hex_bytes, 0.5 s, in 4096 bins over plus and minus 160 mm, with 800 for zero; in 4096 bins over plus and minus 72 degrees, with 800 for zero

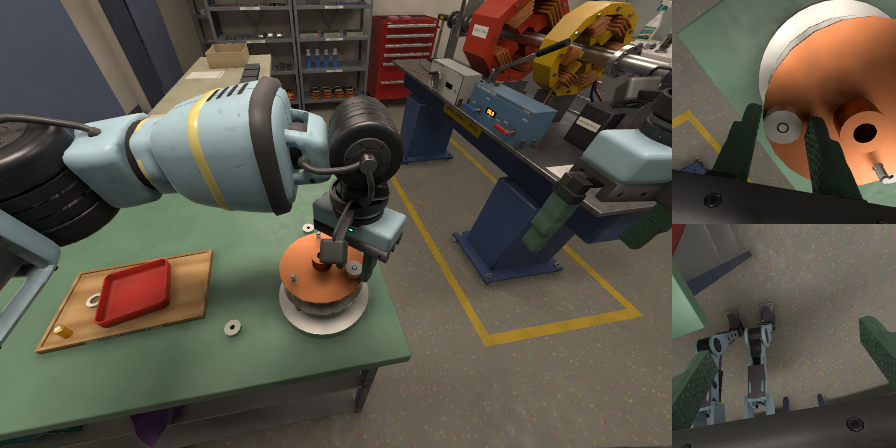R 292 218 197, 0 100 -1, 100 0 3, 110. L 28 327 234, 1 100 -1, -83 1 56, 35. Base. Camera 450, 0 70 71, 100 0 0

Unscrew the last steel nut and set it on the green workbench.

8008008008008008000008008027FB801807B7EAEC800800800
